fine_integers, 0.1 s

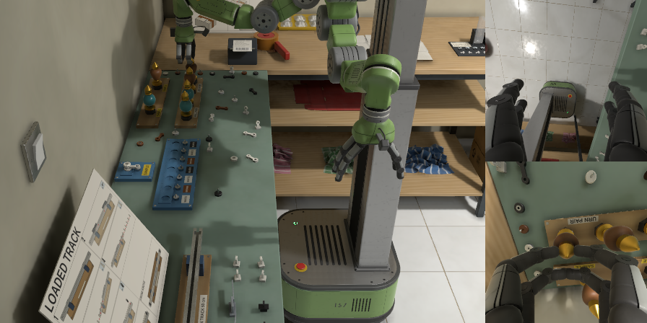R 566 -320 95, 0 1 -100, 9 100 1, 17, tips 18 -16 131, 18 18 131, -18 5 129, -18 -5 129. L 54 565 210, 0 0 -100, 100 7 0, 126, tips 18 74 147, 18 -74 147, -18 -74 147, -18 74 147. Base. Camera 348 1728 1016, 0 -83 -56, -100 0 -1
56566,-31969,9549,-1354,-31353,-132,1750,1785,-1581,13080,1842,1769,13113,-1842,488,12885,-1842,-516,12910,5398,56490,20971,21451,22928,27,12610,1842,7400,14657,1842,-7408,14654,-1842,-7408,14654,-1842,7408,14653,0,0,0

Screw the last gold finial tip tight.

56361,-32731,9491,-8110,-30327,-130,306,1832,304,11771,1842,-1202,10984,-1842,-2013,10821,-1842,2016,10825,5416,56479,20981,21453,22929,8,12610,1842,7401,14657,1842,-7409,14653,-1842,-7408,14653,-1842,7409,14653,2,14,-1
